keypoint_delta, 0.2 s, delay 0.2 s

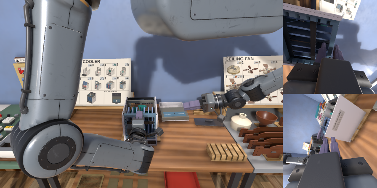R 201 393 648, -95 25 17, 31 80 51, 10. L -21 428 628, 4 0 100, 0 -100 0, 24. Base. Camera 608, -1 44 90, 100 3 0

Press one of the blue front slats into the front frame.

R500500500499496498501504502 L492496475500517502500499499 B500500500
